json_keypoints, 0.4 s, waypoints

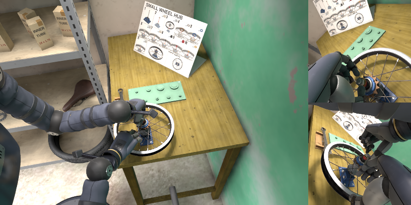R 404 165 115, 18 29 -94, 50 80 34, 40, tips 15 20 124, 21 75 125, 4 74 126, -12 75 122, -27 77 109. L 474 264 129, 8 0 -100, -35 -94 -3, 12, tips 17 -28 106, 18 -66 108, 7 -43 74, -10 -40 66, -21 -39 60. Base. Camera 475 -289 897, 6 63 -77, 98 -17 -6
{"right": {"points": [382.2, 130.4, 228.2, 388.8, 141.3, 105.2, 418.8, 188.8, 125.5], "thumb": [14.8, 19.6, 124.0], "index": [20.9, 74.6, 125.3], "middle": [3.9, 74.3, 125.5], "ring": [-12.4, 75.0, 121.5], "little": [-27.1, 76.9, 109.1]}, "left": {"points": [464.4, 264.2, 248.3, 468.5, 249.1, 128.3, 479.5, 278.9, 129.1], "thumb": [17.4, -27.8, 106.2], "index": [17.7, -65.8, 108.0], "middle": [6.5, -43.3, 73.9], "ring": [-10.1, -40.2, 65.9], "little": [-21.4, -39.3, 59.6]}, "base": [0.0, 0.0, 0.000]}

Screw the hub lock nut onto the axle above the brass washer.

{"right": {"points": [382.5, 130.0, 228.0, 388.9, 140.8, 104.9, 419.2, 188.7, 125.5], "thumb": [14.9, 18.7, 124.3], "index": [20.9, 74.8, 125.2], "middle": [4.0, 74.0, 125.2], "ring": [-12.3, 74.4, 121.5], "little": [-27.1, 77.1, 109.0]}, "left": {"points": [465.5, 264.4, 248.0, 470.7, 253.4, 128.1, 478.9, 275.0, 128.7], "thumb": [17.4, -32.8, 106.2], "index": [18.7, -57.7, 108.1], "middle": [6.5, -43.2, 73.4], "ring": [-10.4, -40.3, 65.3], "little": [-20.6, -38.8, 59.7]}}
